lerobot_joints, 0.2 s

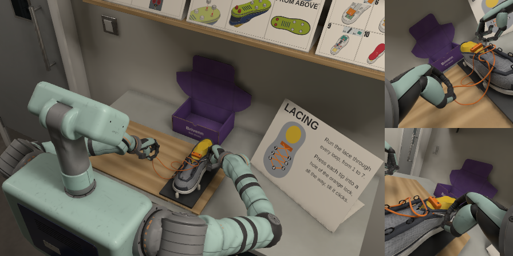R joints 48 35 -54 78 83 -29 14, 558 -36 102, 4 52 -85, 82 47 32, 0, tips 15 33 90, 16 45 92, 6 38 53. L joints 29 44 -43 118 40 -79 91, 465 138 111, 15 -24 -96, -99 -3 -15, 0, tips 15 -34 91, 16 -43 93, 5 -38 52. Torso joints 358. Base. Camera -366 -492 1150, 66 37 -65, 49 -87 0
{"right_j1.pos": 47.6, "right_j2.pos": 35.3, "right_j3.pos": -53.8, "right_j4.pos": 78.3, "right_j5.pos": 83.0, "right_j6.pos": -28.8, "right_j7.pos": 14.5, "right_grip.pos": 0, "right_thumb_x.pos": 15.4, "right_thumb_y.pos": 33.0, "right_thumb_z.pos": 90.3, "right_index_x.pos": 16.1, "right_index_y.pos": 45.0, "right_index_z.pos": 91.6, "right_middle_x.pos": 5.7, "right_middle_y.pos": 37.8, "right_middle_z.pos": 53.3, "left_j1.pos": 29.1, "left_j2.pos": 44.4, "left_j3.pos": -43.1, "left_j4.pos": 117.8, "left_j5.pos": 39.9, "left_j6.pos": -79.3, "left_j7.pos": 91.3, "left_grip.pos": 0, "left_thumb_x.pos": 14.7, "left_thumb_y.pos": -34.4, "left_thumb_z.pos": 91.0, "left_index_x.pos": 15.9, "left_index_y.pos": -43.5, "left_index_z.pos": 92.6, "left_middle_x.pos": 5.2, "left_middle_y.pos": -38.3, "left_middle_z.pos": 52.3, "t1.pos": 358.3, "forward.pos": 0.0, "left.pos": 0.0, "turn_left.pos": 0.0}

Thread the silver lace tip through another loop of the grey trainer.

{"right_j1.pos": 47.6, "right_j2.pos": 35.3, "right_j3.pos": -53.8, "right_j4.pos": 78.2, "right_j5.pos": 83.2, "right_j6.pos": -28.8, "right_j7.pos": 14.3, "right_grip.pos": 0, "right_thumb_x.pos": 15.4, "right_thumb_y.pos": 35.8, "right_thumb_z.pos": 88.3, "right_index_x.pos": 16.8, "right_index_y.pos": 41.9, "right_index_z.pos": 89.4, "right_middle_x.pos": 5.7, "right_middle_y.pos": 37.8, "right_middle_z.pos": 54.3, "left_j1.pos": 29.0, "left_j2.pos": 44.4, "left_j3.pos": -43.1, "left_j4.pos": 117.8, "left_j5.pos": 39.9, "left_j6.pos": -79.3, "left_j7.pos": 91.3, "left_grip.pos": 0, "left_thumb_x.pos": 15.7, "left_thumb_y.pos": -42.6, "left_thumb_z.pos": 86.0, "left_index_x.pos": 17.9, "left_index_y.pos": -35.2, "left_index_z.pos": 86.6, "left_middle_x.pos": 5.1, "left_middle_y.pos": -38.0, "left_middle_z.pos": 52.6, "t1.pos": 358.3, "forward.pos": 0.0, "left.pos": -0.1, "turn_left.pos": 0.0}
